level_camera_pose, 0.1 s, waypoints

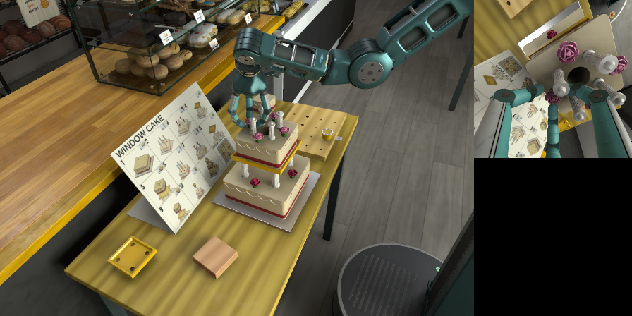R -4 547 798, -4 100 -6, 0 -6 -100, 35, tips 0 -26 152, 22 13 152, -22 13 152. Base. Camera 782, -5 65 76, 100 7 0
R499637450496600494500494400035t500500500i500500500m500500500 B500500500

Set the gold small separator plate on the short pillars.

R499625453496600494500494400056t500488500i511506500m489506500
